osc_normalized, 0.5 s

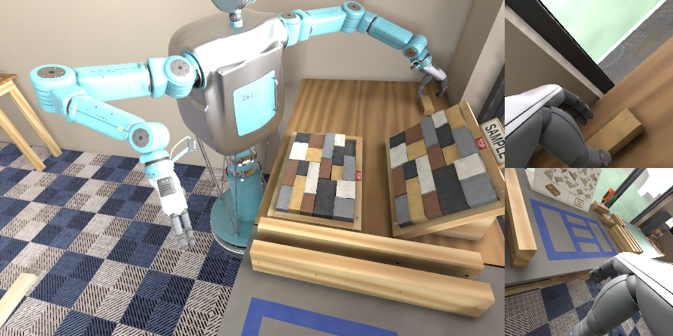R 380 -475 164, 0 0 -100, 91 -42 0, 96, tips 15 -12 123, 21 106 124, 4 106 125. L 505 656 52, 0 0 -100, -84 -55 0, 55, tips 15 -12 125, 21 -82 126, 4 -81 126. Base. Camera 840 -612 715, -58 46 -67, 69 72 -10

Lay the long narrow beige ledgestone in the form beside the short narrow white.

[0.000, 0.000, 0.000, 0.000, 0.000, 0.000, -1.00, 0.000, 0.000, 0.000, 0.000, 0.000, 0.000, 0.000, 0.000, 0.000, 0.004, 0.002, -0.172, 0.003, -0.011, -0.015, 0.26, 0.001, -0.033, 0.000, 0.000, 0.053, 0.000, 0.000, 0.058, 0.000, 0.000, 0.000, 0.000]
